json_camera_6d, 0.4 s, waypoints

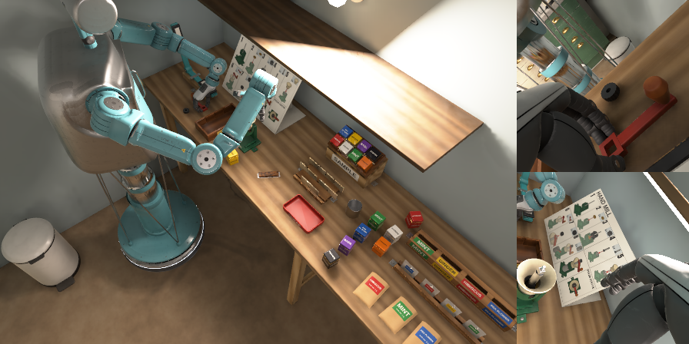R 23 -234 1329, 2 59 81, 19 -80 58, 96, tips 15 -11 123, 24 104 125, 6 105 126. L -265 -311 1784, 1 59 81, 77 -52 37, 23, tips 15 -26 124, 23 -64 125, 7 -64 125. Base. Camera 2069, -1 -59 -81
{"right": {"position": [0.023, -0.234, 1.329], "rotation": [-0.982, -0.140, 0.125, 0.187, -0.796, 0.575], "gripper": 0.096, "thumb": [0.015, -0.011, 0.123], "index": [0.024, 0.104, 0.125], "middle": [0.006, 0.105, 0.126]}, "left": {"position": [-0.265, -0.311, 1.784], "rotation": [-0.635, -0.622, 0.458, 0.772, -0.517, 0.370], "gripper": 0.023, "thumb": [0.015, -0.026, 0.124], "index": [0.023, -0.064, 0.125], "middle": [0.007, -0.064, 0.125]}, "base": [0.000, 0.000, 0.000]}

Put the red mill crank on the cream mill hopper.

{"right": {"position": [0.023, -0.234, 1.329], "rotation": [-0.982, -0.140, 0.125, 0.187, -0.796, 0.575], "gripper": 0.096, "thumb": [0.016, -0.011, 0.124], "index": [0.024, 0.105, 0.125], "middle": [0.006, 0.105, 0.126]}, "left": {"position": [-0.265, -0.313, 1.781], "rotation": [-0.635, -0.622, 0.458, 0.772, -0.516, 0.370], "gripper": 0.006, "thumb": [0.016, -0.046, 0.119], "index": [0.022, -0.056, 0.122], "middle": [0.006, -0.054, 0.121]}, "base": [0.000, 0.000, 0.000]}
